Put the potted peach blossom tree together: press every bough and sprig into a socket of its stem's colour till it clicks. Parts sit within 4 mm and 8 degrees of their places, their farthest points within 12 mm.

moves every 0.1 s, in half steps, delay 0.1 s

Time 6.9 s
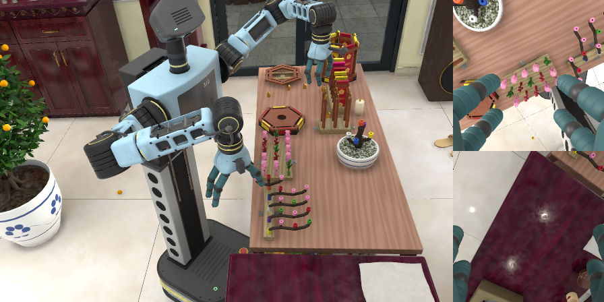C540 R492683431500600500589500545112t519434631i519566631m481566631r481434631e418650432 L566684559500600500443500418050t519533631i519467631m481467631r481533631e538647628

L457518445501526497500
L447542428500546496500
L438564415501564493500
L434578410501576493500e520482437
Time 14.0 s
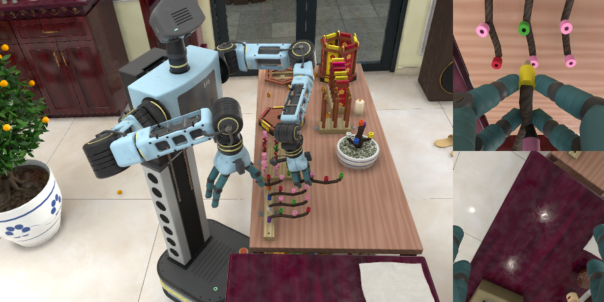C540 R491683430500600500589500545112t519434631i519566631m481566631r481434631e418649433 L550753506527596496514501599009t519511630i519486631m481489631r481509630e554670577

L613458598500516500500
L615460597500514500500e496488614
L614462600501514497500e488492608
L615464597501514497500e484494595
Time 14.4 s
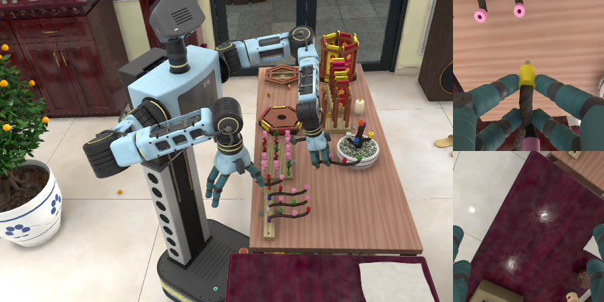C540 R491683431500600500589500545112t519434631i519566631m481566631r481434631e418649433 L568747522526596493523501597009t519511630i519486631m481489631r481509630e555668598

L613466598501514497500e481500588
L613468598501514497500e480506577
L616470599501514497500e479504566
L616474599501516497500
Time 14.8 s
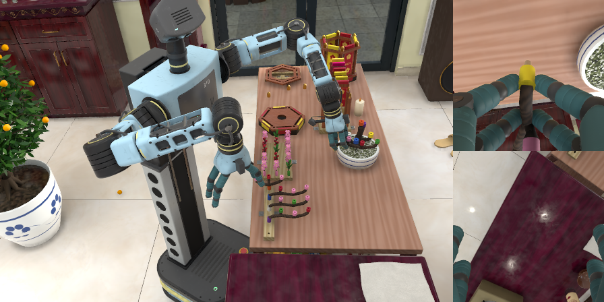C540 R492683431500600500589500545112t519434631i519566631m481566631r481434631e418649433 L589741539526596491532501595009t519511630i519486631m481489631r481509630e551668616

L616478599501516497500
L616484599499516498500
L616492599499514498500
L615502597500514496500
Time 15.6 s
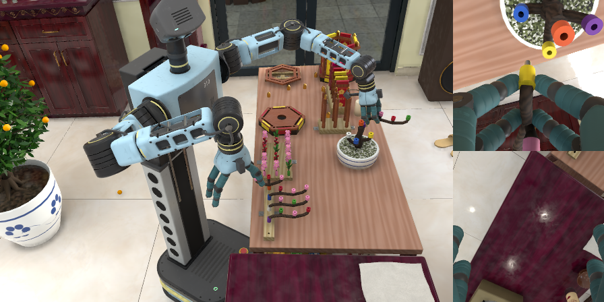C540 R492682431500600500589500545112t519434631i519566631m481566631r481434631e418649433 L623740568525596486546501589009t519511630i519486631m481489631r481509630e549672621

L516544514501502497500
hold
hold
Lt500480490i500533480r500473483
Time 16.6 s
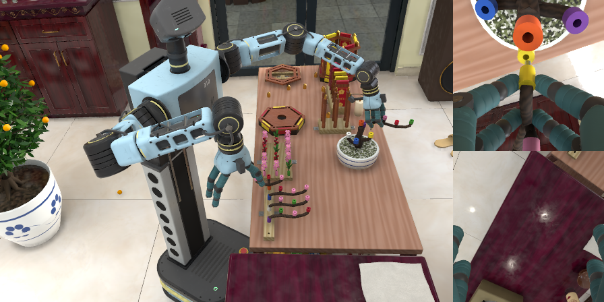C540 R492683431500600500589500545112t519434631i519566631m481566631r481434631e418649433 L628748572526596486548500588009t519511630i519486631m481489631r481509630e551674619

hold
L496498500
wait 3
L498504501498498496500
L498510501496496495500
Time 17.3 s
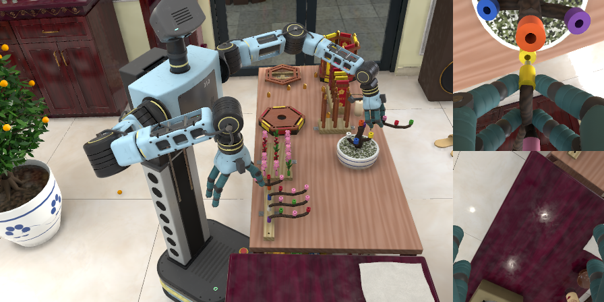C540 R492683431500600500589500545112t519434631i519566631m481566631r481434631e418649433 L628748571526596486548500588009t519511630i519486631m481489631r481509630e551674619

L496518502496496495500
L496520502
L496516502
L497508499
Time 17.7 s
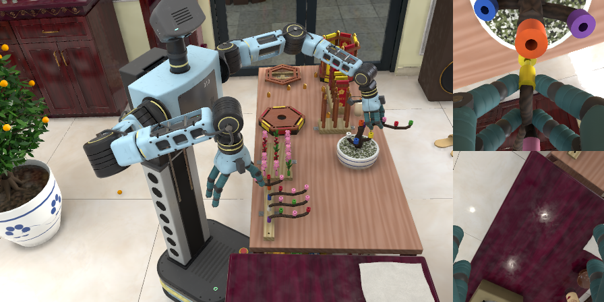C540 R492683431500600500589500545112t519434631i519566631m481566631r481434631e418649433 L628751572528595485546501589009t519511630i519486631m481489631r481509630e550675620

L497502499
hold
hold
L498492501
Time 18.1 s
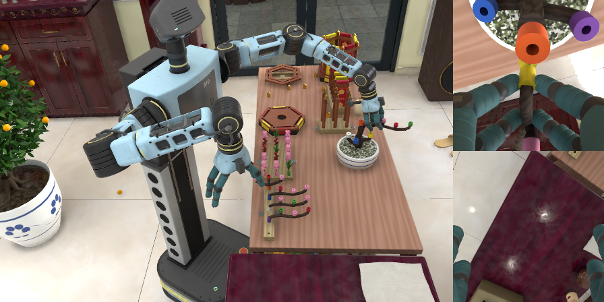C540 R491683431500600500589500545112t519434631i519566631m481566631r481434631e418649433 L628751571528595484546501589008t519511630i519486631m481489631r481509630e550676619

L498484501
hold
hold
hold
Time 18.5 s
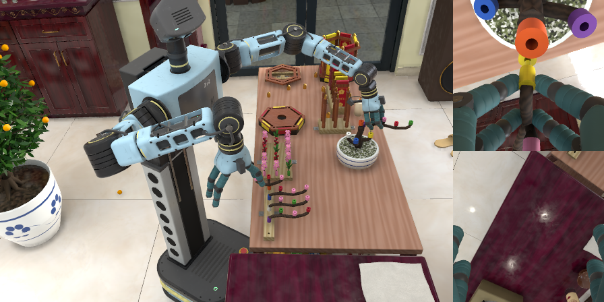C540 R492683431500600500589500545112t519434631i519566631m481566631r481434631e418649433 L628750572528595484546501589009t519511630i519486631m481489631r481509630e550675620

hold
hold
L499498498500498500500
L501498497
L501500497
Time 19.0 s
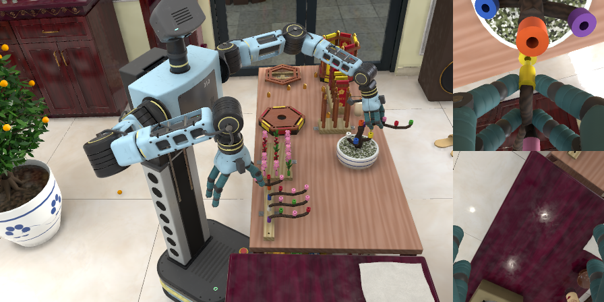C540 R492683431500600500589500545112t519434631i519566631m481566631r481434631e418649433 L628750571528595485545501589009t519511630i519486631m481489631r481509630e550675619

L500502500
L498506501
L498510501m500532479
L496510502
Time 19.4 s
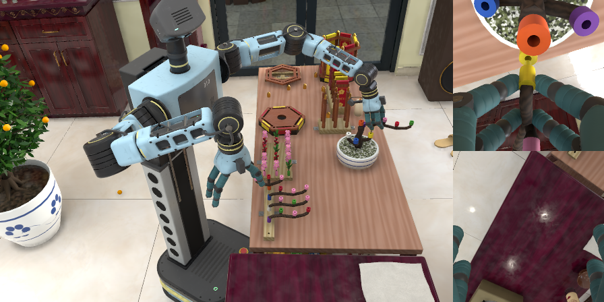C540 R492683431500600500589500545112t519434631i519566631m481566631r481434631e418649433 L628751571528595485545501589009t519511630i519486631m481489631r481509630e551675619

hold
hold
hold
hold
L497510499
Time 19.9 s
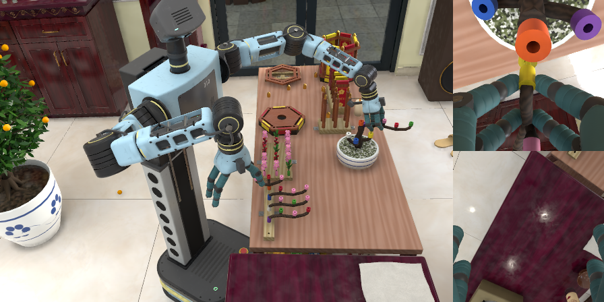C540 R492683431500600500589500545112t519434631i519566631m481566631r481434631e418649433 L628752571528595485545501589009t519511630i519486631m481489631r481509630e551676619

L497522499499502498500
L497526499498502496500
L497520499497500495500
L500514500497500495500
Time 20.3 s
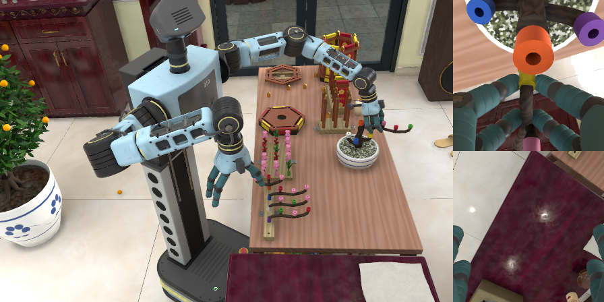C540 R491682431500600500589500545112t519434631i519566631m481566631r481434631e418649433 L628755571529594484546501589008t519511630i519487631m481489630r481509630e551677619

L500514500
L500518500498500496500
L502520499
L502520499498500496500
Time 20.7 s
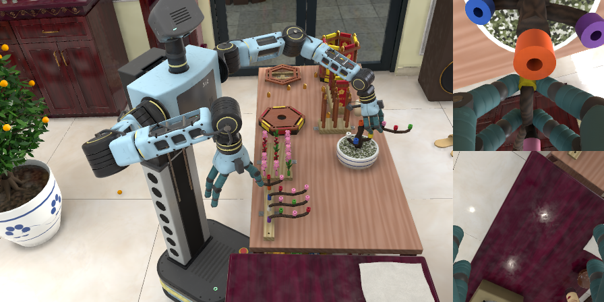C540 R491682431500600500589500545112t519434631i519566631m481566631r481434631e418649433 L628755571531594483546501589008t518511630i519487630m481489630r481509630e551677619

L502522499t500479489i500531482m500530482r500471482
hold
hold
L500512500501500502500
L498504501503500505500
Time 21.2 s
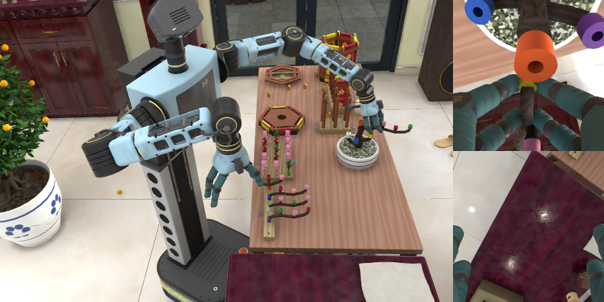C540 R491682431500600500589500545112t519434631i519566631m481566631r481434631e418649433 L628755571532593483546501589008t518511630i519487630m481489630r481509630e551678619

L498496501504500507500
L498492501
L498490501
hold
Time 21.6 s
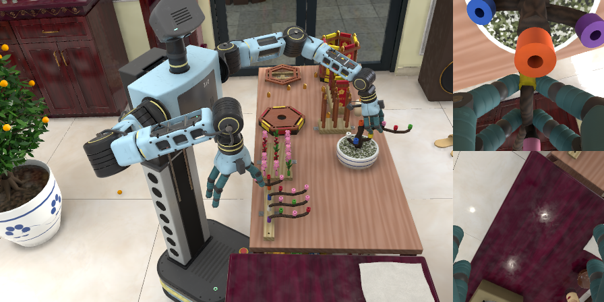C540 R492683431500600500589500545112t519434631i519566631m481566631r481434631e418649433 L628755571528595484545501589008t518511630i519487630m481489630r481509630e551677618

L498492501500500500500
hold
hold
hold
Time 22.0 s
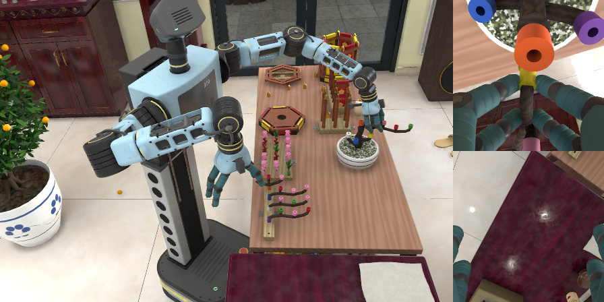C540 R492682431500600500589500545112t519434631i519566631m481566631r481434631e418649433 L628754571528595484546501589008t518511630i519487631m481489630r481509630e551677618

hold
hold
L496498502
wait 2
L496494502
L496488502
hold
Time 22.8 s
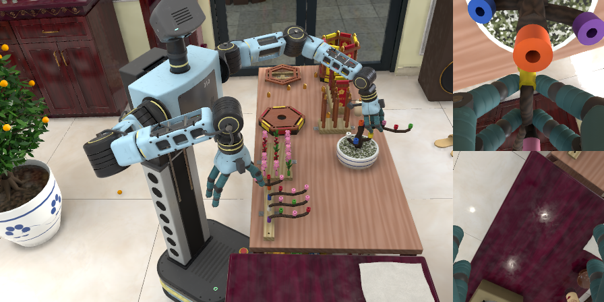C540 R492682431500600500589500545112t519434631i519566631m481566631r481434631e418649433 L628754571528595484545501589009t518511630i519487631m481489630r481509630e551677619

L498492501
hold
hold
hold
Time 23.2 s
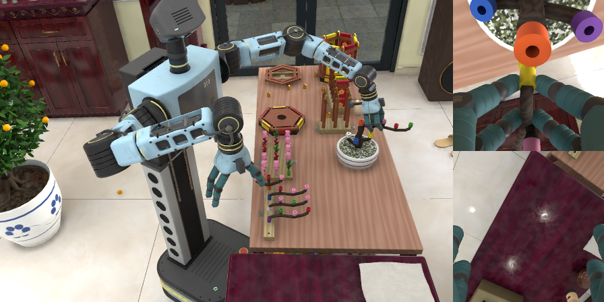C540 R492683431500600500589500545112t519434631i519566631m481566631r481434631e418649433 L628753571528595484545501589009t518511630i519487631m481489630r481509630e550677619

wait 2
L498506501
L498516501499500498500
L498522501498500496500
Re504500500 L498520501499500494500e502502495
L500516500
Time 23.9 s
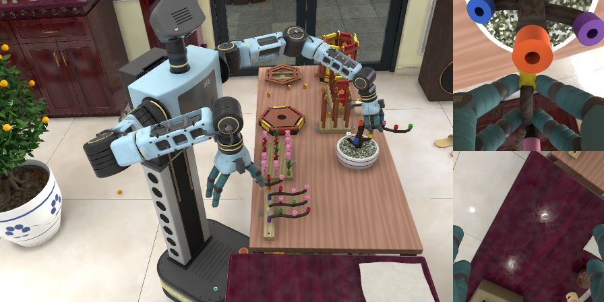C540 R492682431500600500589500545112t519434631i519566631m481566631r481434631e418649433 L628755571529594484545501589008t518511630i519487631m481489630r481509630e551677619

L500518500500502496500
L500522500498502496500
L502524499498500496500
L503526501498500496500
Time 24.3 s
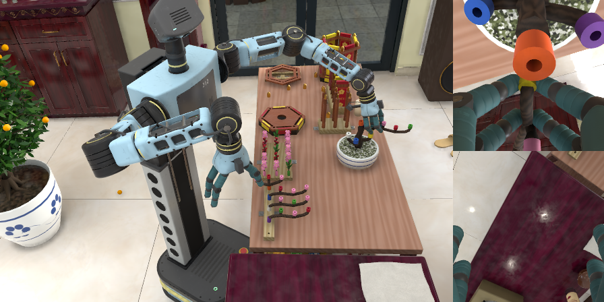C540 R491682431500600500589500545112t519434631i519566631m481566631r481434631e418649433 L628755571531593483546501589008t518511630i519487630m481489630r481509630e551677619

L503528501
hold
L503526501
L503514501502500504500
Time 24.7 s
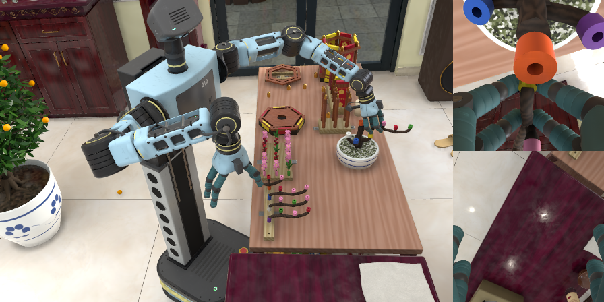C540 R490683431500600500589500545112t519434631i519566631m481566631r481434631e418649433 L628756571533593483545501589008t518511630i519487630m481489630r481509630e551677619

L501504502504500507500
L501496502504500507500
L499490503503502505500
L498488501502502504500
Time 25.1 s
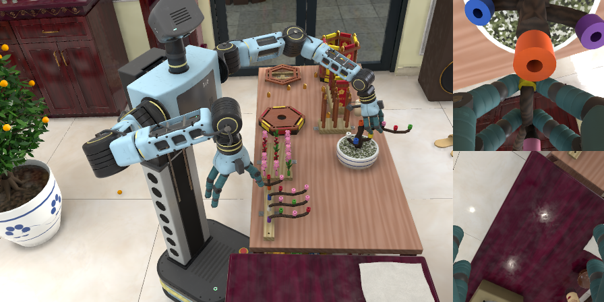C540 R491683430500600500589500545112t519434631i519566631m481566631r481434631e418649433 L628755571530594484545501589008t518511630i519487630m481489630r481509630e551677618

hold
hold
Li500533481m500531481
hold
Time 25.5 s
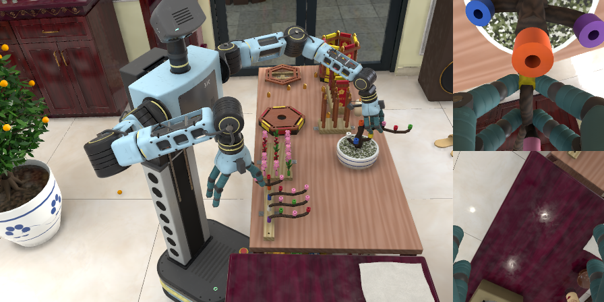C540 R492682431500600500589500545112t519434631i519566631m481566631r481434631e418649433 L628755571528595485546501589009t518511630i519486631m481489631r481509630e551677618

hold
Lt500489495i500518492m500517492r500484492
Lt500499500i500500499m500499500r500499500
Lt500502500i500498500m500498500r500502500
Lt500504500i500496500m500496500r500504500
Lt500511500i500491500m500490500r500513500
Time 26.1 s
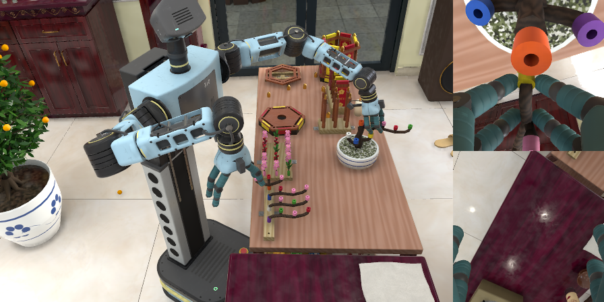C540 R492682431500600500589500545112t519434631i519566631m481566631r481434631e418649433 L628754572528595484546501589013t518513631i519483631m481486631r481511631e551677618

Lt500520500i500480499m500479499r500523500
Li500485499m500482499r500519500
Lt500511500i500490500m500489500
Li500497500
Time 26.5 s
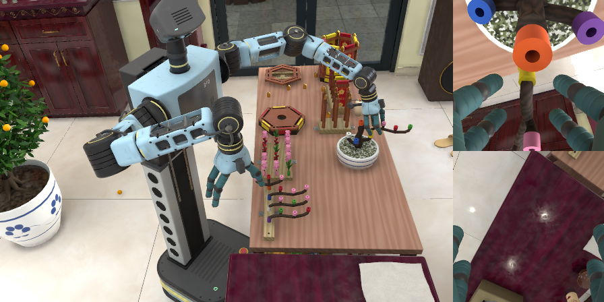C540 R492683431500600500589500545112t519434631i519566631m481566631r481434631e418649433 L628754571528595485546501589047t519531631i519468631m481469631r481530631e551677618

hold
L493486504
L487464506
L477436507500498500500
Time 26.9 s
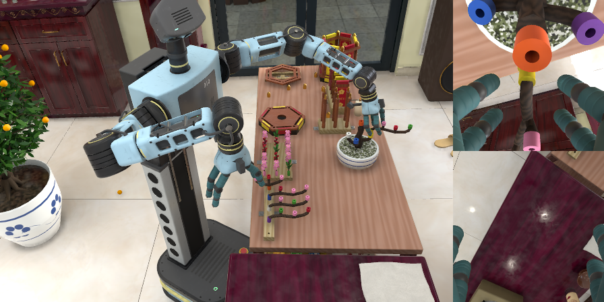C540 R492683431500600500589500545112t519434631i519566631m481566631r481434631e418649433 L628753572528595485546501589050t519533631i519467631m481467631r481533631e551676619

L462412505
L438408492500494500500
L413422472501490502500e475474544
L392448448501488502500
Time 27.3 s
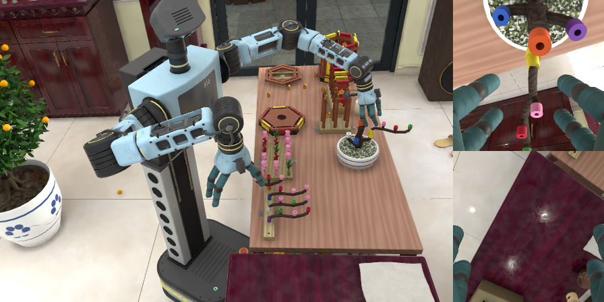C540 R492682431500600500589500545112t519434631i519566631m481566631r481434631e418649433 L621741572529595485544501590050t519533631i519467631m481467631r481533631e547673626

L380472432502486504500
L376492425500486504500
L376504420500486504500
L377514418500486504500
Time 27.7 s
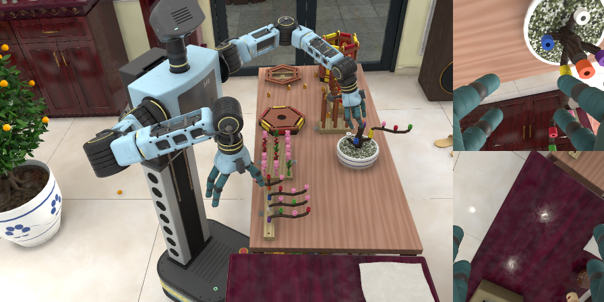C540 R492683431500600500589500545112t519434631i519566631m481566631r481434631e418649433 L603736561529595488537501593050t519533631i519467631m481467631r481533631e544671630

L376520416500486504500e521486461
L378524415502484504500
L378528415501484502500
L381532416501486502500
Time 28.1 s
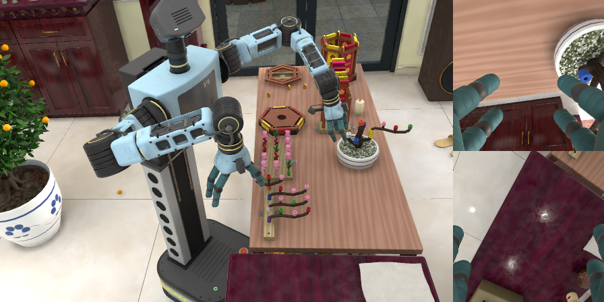C540 R492683431500600500589500545112t519434631i519566631m481566631r481434631e418649433 L584739547528595491529500596050t519533631i519467631m481467631r481533631e547669625

L381534416499486503500
L383536417499486503500e531498400
L383536417499486503500e527498387
L383538417499486503500e522502380
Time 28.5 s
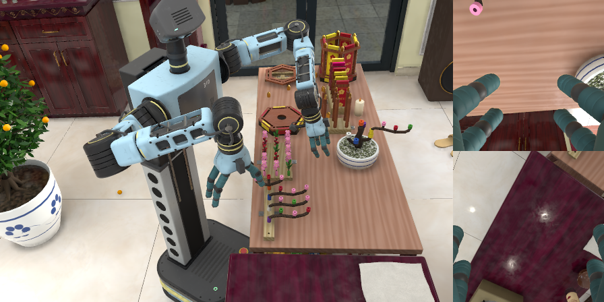C540 R492682431500600500589500545112t519434631i519566631m481566631r481434631e418649433 L566745534528596494521500598050t519533631i519467631m481467631r481533631e552668612

L383538417499484503500e514512373
L383540417499484503500e504520367
L383540417499484503500e492528361
L385542416499486503500e482532364
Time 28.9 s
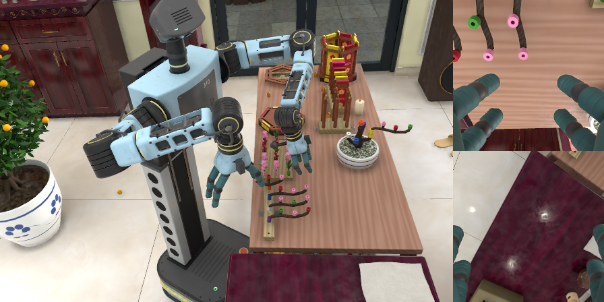C540 R491683430500600500589500545112t519434631i519566631m481566631r481434631e418649433 L545752518528596497511499599050t519533631i519467631m481467631r481533631e555670586

L386544418501486502500
L389548419501486502500
L392550421499486503500
L401552426498488501500
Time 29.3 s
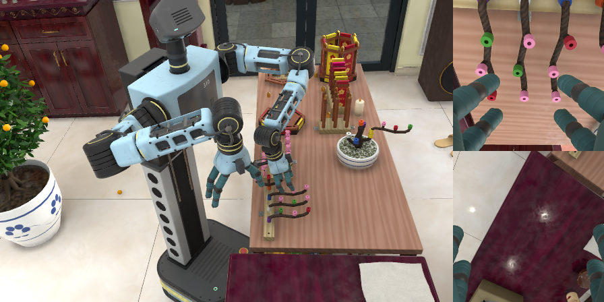C540 R491683430500600500589500545112t519434631i519566631m481566631r481434631e418649433 L530759506528596501504498600050t519533631i519467631m481467631r481533631e552675569

L416552437498490501500
L435548449
L456546466498496501500e460534450
L477536480
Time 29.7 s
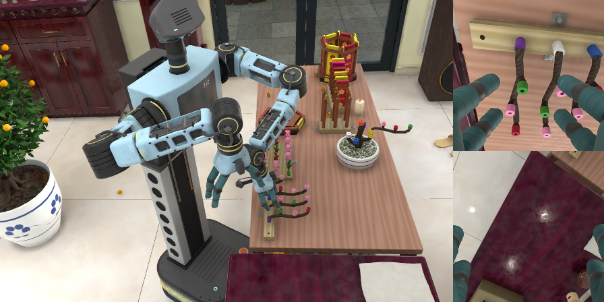C540 R491683430500600500589500545112t519434631i519566631m481566631r481434631e418649433 L517767496527596502499498600050t519533631i519467631m481467631r481533631e543684554

L489522492
hold
hold
hold
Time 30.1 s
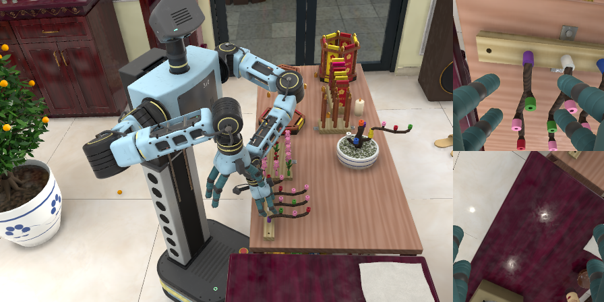C540 R491683430500600500589500545112t519434631i519566631m481566631r481434631e418649433 L515771494527596502498499600050t519533631i519467631m481467631r481533631e540686550

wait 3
L502500504
hold
hold
L501498502
hold
hold
L504516503t500495500i500505500m500505500r500495500
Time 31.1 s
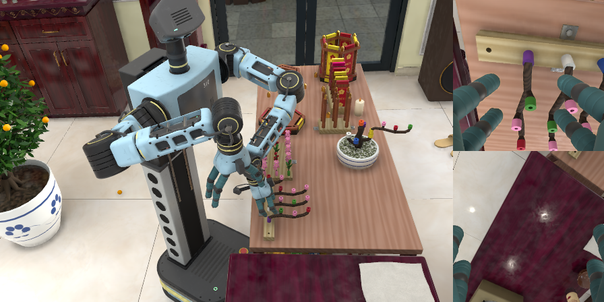C540 R491683430500600500589500545112t519434631i519566631m481566631r481434631e418649433 L515771494527596502498499600050t519533631i519467631m481467631r481533631e540686550

L508534503
L513552505i500505500m500505500
L515560504t500495500i500505500m500505500r500495500
L516558505i500505500m500505500r500496500
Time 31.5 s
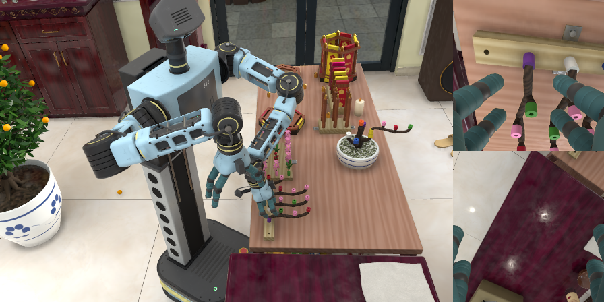C540 R491683430500600500589500545112t519434631i519566631m481566631r481434631e418649433 L517776494527596502498499600041t519528631i519471631m481471631r481529631e539690550

L515552504t500495500i500505500m500505500r500496500
L511540504t500496500i500505500m500506500r500496500
L508528503t500496500i500505500m500505500r500496500
L504516503t500496500i500505500m500505500r500496500
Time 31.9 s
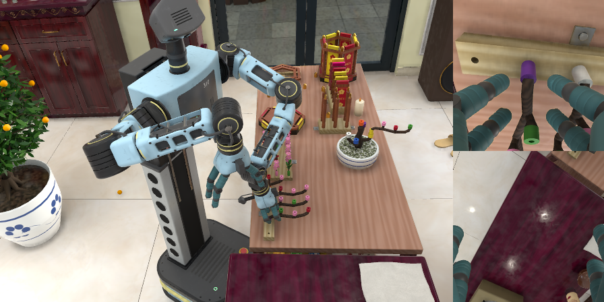C540 R491683430500600500589500545112t519434631i519566631m481566631r481434631e418649433 L519784494527596502498498600032t519524631i519476631m481476631r481525631e538694551

Lt500496500i500505500m500506500r500496500
Lt500496500i500505500m500505500r500496500
Lt500496500i500505500m500505500r500496500
Lt500496500i500505500m500505500r500496500
